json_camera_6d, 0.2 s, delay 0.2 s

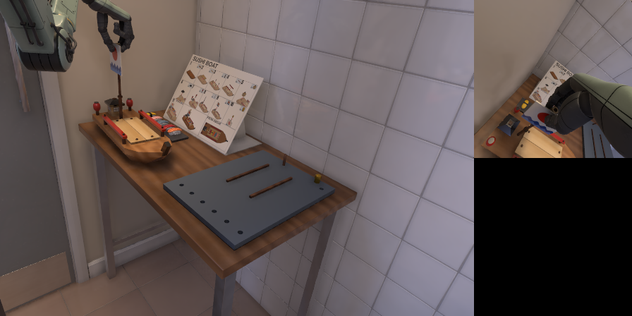R -415 -385 1116, -7 87 48, 76 -26 59, 11, tips 20 40 148, 31 69 150, 9 70 150, -13 52 68. Base. Camera 1372, 10 -88 -46
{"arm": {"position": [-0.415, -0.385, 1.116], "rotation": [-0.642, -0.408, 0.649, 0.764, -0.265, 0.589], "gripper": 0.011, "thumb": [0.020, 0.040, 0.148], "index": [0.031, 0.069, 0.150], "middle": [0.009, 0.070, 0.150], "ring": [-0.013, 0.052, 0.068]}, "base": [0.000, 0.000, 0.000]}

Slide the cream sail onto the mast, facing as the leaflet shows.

{"arm": {"position": [-0.409, -0.350, 1.144], "rotation": [-0.642, -0.412, 0.646, 0.758, -0.215, 0.616], "gripper": 0.000, "thumb": [0.019, 0.048, 0.146], "index": [0.030, 0.066, 0.149], "middle": [0.008, 0.067, 0.149], "ring": [-0.013, 0.052, 0.068]}, "base": [0.000, 0.000, 0.000]}
